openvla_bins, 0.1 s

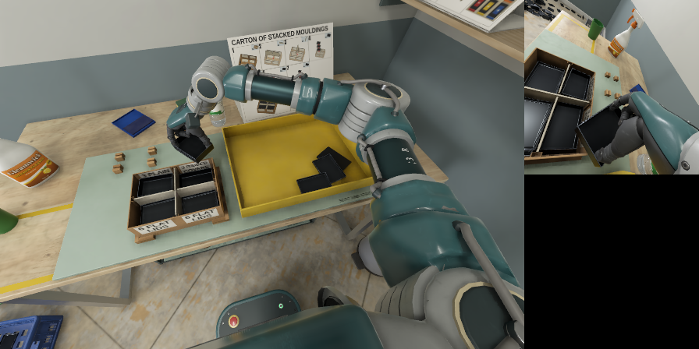R -205 -90 585, 1 55 83, -99 -11 9, 55, tips 15 -4 125, 22 90 127, 6 43 74, -10 40 66, -22 39 60. Base. Camera 580, 0 -56 -83

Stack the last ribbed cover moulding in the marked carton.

129 135 123 127 112 106 205 128 128 128 128 128 128 128 128 128 128 128 128 128 128 128 128 128 128
